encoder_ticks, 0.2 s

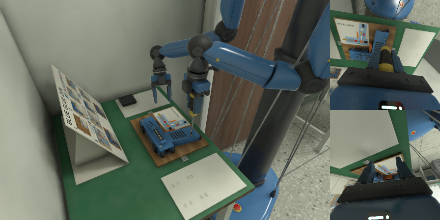R joints 28 -6 82 28 -87 -112, 366 -247 827, 9 49 -87, -98 18 0, 60. L joints -37 -3 110 0 -107 40, 345 18 965, 0 0 -100, -6 100 0, 30. Torso joints 832. Base. Camera 661 542 1432, -28 -73 -62, -93 37 -1
2366,1985,2979,2372,1061,777,60,1629,2011,3300,2045,833,2504,30,832,0,0,2048

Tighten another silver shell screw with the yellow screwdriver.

2365,1986,2978,2372,1060,778,60,1630,2010,3296,2046,840,2168,0,832,0,0,2048
